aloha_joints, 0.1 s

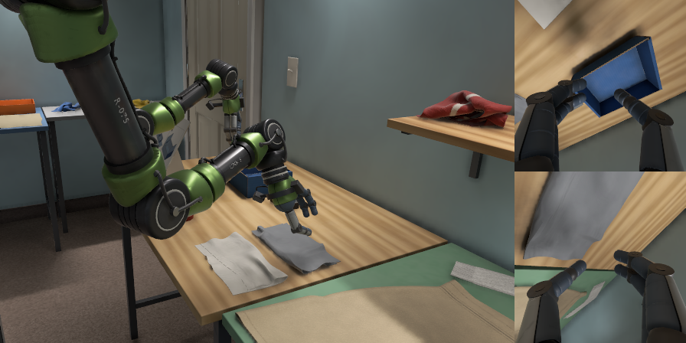R joints -27 15 89 -27 -107 -13, 608 -53 96, 64 0 -76, 57 67 48, 40, tips 0 -29 146, 12 28 147, -12 28 147. L joints 18 26 90 -18 -73 -148, 658 437 186, 14 0 -99, 65 75 9, 40, tips 0 29 146, 12 -28 147, -12 -28 147. Torso joints 648. Base. Camera 22 -824 537, 47 82 -32, 87 -49 3
[0.314, 0.454, 1.563, -0.315, -1.281, -2.588, 0.31, 0.000, 0.029, 0.146, 0.012, -0.028, 0.147, -0.012, -0.028, 0.147, -0.468, 0.254, 1.560, -0.477, -1.863, -0.232, 0.31, 0.000, -0.029, 0.146, 0.012, 0.028, 0.147, -0.012, 0.028, 0.147, 0.648, 0.000, 0.000, 0.000]

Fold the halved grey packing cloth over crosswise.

[0.314, 0.454, 1.563, -0.316, -1.281, -2.588, 0.31, 0.000, 0.029, 0.146, 0.012, -0.027, 0.146, -0.012, -0.028, 0.146, -0.450, 0.262, 1.549, -0.346, -1.848, -0.041, 0.31, 0.000, -0.029, 0.145, 0.012, 0.028, 0.147, -0.012, 0.028, 0.146, 0.648, 0.000, 0.000, 0.000]
